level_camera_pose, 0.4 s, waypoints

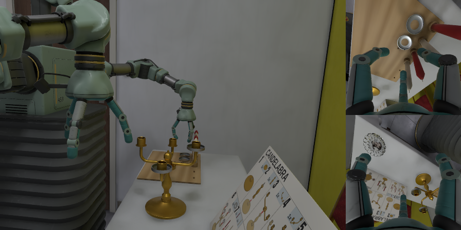R -170 155 537, 0 100 0, 10 0 99, 142, tips 0 -82 147, 71 41 147, -71 41 147. L 75 332 1259, -1 100 0, 59 1 80, 69, tips 0 43 146, 37 -21 147, -37 -21 146. Base. Camera 464, 1 17 99, 100 -4 0
R458539384500600500510500599142t500500500i500500500m500500500 L519583565499600500559501580069t500500500i500500500m500500500 B500500500

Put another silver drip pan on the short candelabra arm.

L519610566500600500555500583070t500499500i500501500
